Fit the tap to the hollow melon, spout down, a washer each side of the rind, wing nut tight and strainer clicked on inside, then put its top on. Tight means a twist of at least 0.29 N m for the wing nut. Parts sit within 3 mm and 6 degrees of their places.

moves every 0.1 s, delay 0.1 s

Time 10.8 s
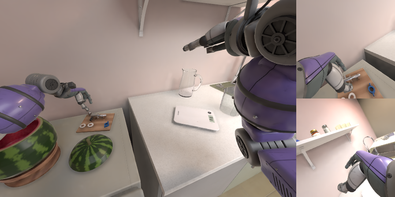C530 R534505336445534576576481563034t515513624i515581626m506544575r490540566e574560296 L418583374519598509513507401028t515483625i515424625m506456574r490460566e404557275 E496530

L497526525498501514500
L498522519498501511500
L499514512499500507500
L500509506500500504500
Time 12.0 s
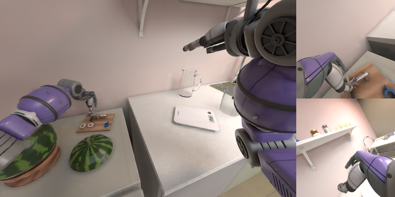C530 R534505337445534576576481563034t515513624i515581626m506544575r490540566e574560296 L416595384499600505510505401028t515483625i515424625m506456574r490460566e413552283 E496530

L500500500e495486500
Le495486500
Le496485499
Le498487502
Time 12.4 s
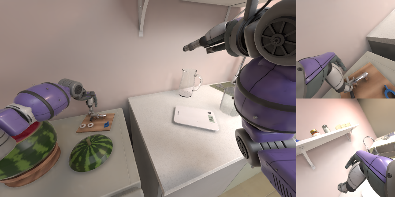C530 R534505337445534576576481563034t515513624i515581626m506544575r490540566e574560296 L416595384499600505510505401028t515483625i515424625m506456574r490460566e411546283 E496530

Le499487501
hold
hold
L500500500
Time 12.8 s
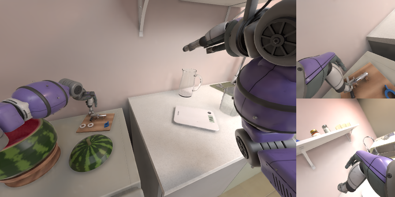C530 R534505337445534576576481563034t515513624i515581626m506544575r490540566e574560296 L416595384499600505510505401028t515483625i515424625m506456574r490460566e411543283 E496530

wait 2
L500507500t500495500i500503500
L500514500t500494500i500504500
L500522501i500504500
L500524501t500495500i500504500
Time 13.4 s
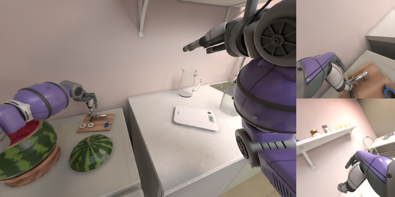C530 R534505337445534576576481563034t515513624i515581626m506544575r490540566e574560296 L416599384499600505510505401022t515478625i516427625m506456574r490460566e412545284 E496530

L500524501t500495500i499504500
L500519501i499504500
L500512500t500495500i500504500
L500507500t500495500i500505500
